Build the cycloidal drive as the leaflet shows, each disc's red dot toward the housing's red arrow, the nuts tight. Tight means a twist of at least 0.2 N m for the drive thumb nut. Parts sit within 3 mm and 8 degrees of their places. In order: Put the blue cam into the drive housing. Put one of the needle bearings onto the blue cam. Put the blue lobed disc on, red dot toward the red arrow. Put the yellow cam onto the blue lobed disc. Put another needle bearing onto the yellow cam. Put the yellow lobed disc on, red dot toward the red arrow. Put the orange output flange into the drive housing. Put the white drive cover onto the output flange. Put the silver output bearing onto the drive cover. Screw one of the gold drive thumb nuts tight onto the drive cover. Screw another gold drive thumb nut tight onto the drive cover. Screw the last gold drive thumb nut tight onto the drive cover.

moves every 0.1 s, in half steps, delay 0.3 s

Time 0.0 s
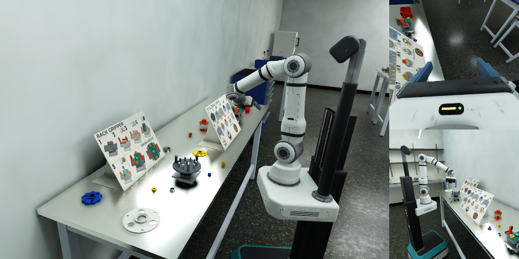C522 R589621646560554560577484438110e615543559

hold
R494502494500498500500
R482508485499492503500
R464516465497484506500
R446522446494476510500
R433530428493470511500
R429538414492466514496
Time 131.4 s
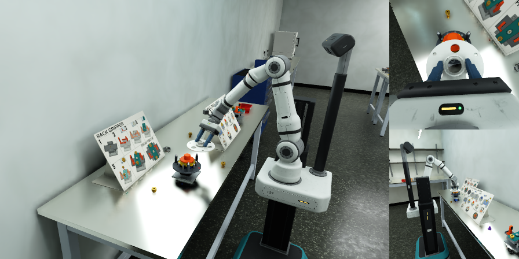C522 R514657586453577456431499572055e598547575

R473500476
R460502460
R450502450498502500500
R445502445
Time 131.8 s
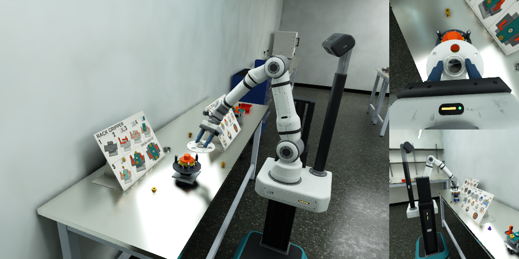C522 R514657586453577456431499572055e597547575

R446502447
R458500457
R470500469
R485498482
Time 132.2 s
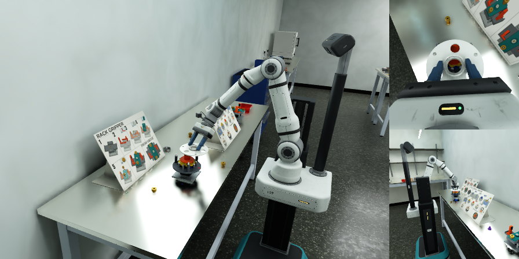C522 R504658576454577456431500573055e592549573

hold
hold
hold
R500504502500502500500
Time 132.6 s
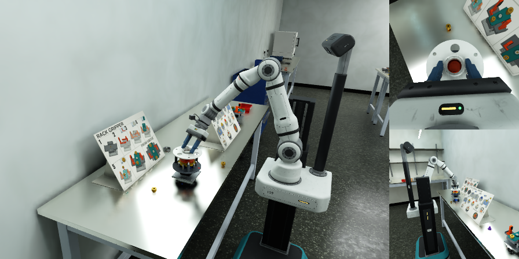C522 R497658569453577456431500573055e588550571

R501508504
R500516502
R502522502
R502526500
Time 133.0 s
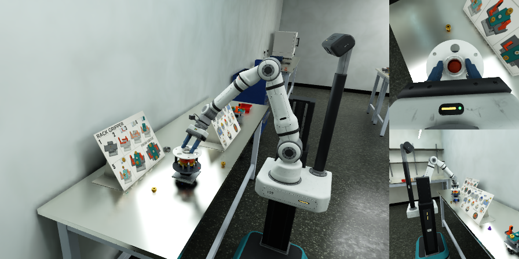C522 R497658569453577456432500573055e588550571

R500526500
R500526500
R500524500
R500514500
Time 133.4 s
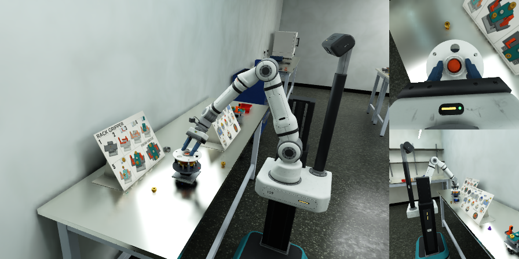C522 R497663570453577456432500573055e585551572

R500504502
hold
hold
R500502502
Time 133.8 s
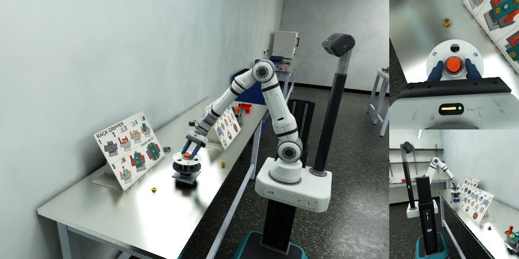C522 R497667569453576456432500573055e582552574

R500502502500502500514
hold
hold
R500500500502500500500
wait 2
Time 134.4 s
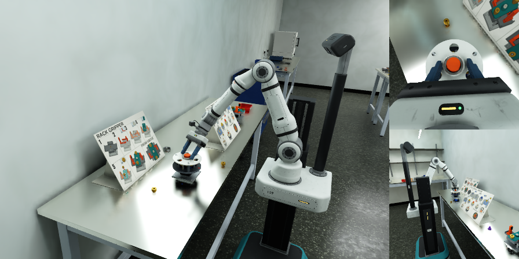C522 R497667570452576456433500574066e582552574

hold
R500494498
R500486498
R498468502
R493456507500502500500
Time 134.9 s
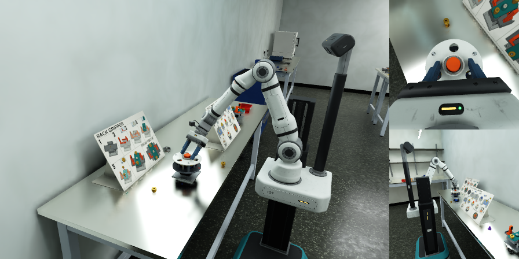C522 R497667570453577457432500574069e582552574

R482454526500508500500
R470460546500516500500
R456474573500524500500
R446490593502530500500
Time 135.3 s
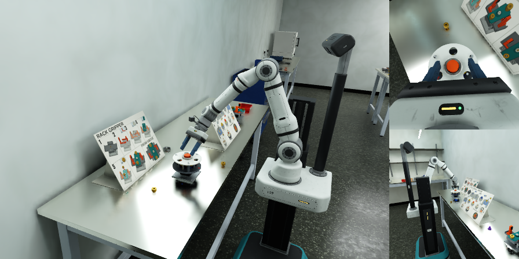C522 R496660571452577457433500574069e586551572

R442500606502532500500
R445506610500534500500
R451516611500534502500
R455526610501532504503
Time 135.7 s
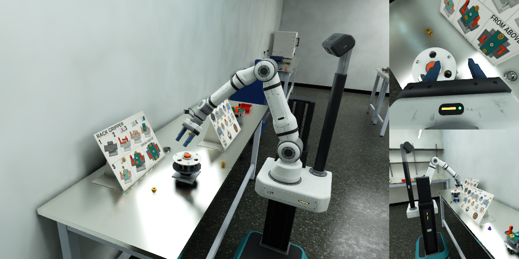C522 R486656587446577467448500585069e585551575

R463542608501532504500
R471554607500532502500
R476562604500530500500
R482564603500528500500
